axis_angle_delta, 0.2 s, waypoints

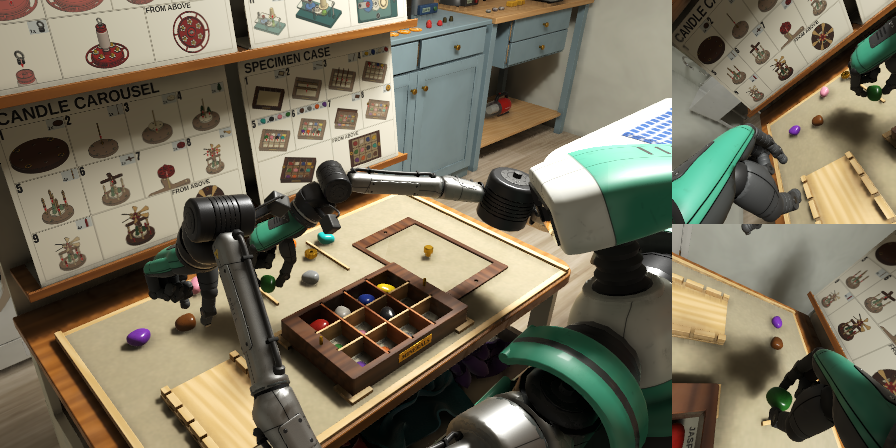R 648 211 76, 6 6 -100, 60 80 8, 12, tips 15 28 124, 16 66 125, 6 44 71, -10 41 63, -21 39 56. L 552 421 185, 1 1 -100, -100 1 -1, 22, tips 15 -21 124, 15 -73 126, 6 -43 74, -10 -40 66, -21 -39 60. Base. Camera -51 763 709, 60 -62 -50, -72 -70 1

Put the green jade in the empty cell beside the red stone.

right position: -3.8 -0.3 2.7; rotation: -0.19 0.21 -0.96 3.6; gripper: 0.0; thumb: 0.1 0.9 -0.2; index: 0.1 -0.8 -0.2; middle: 0.0 0.0 -0.2; ring: 0.0 0.0 -0.2; little: 0.0 0.0 -0.1
left position: 0.0 0.0 0.0; thumb: 0.0 0.0 0.0; index: 0.0 0.0 0.0; middle: 0.0 0.0 0.0; ring: 0.0 0.0 0.0; little: 0.0 0.0 0.0
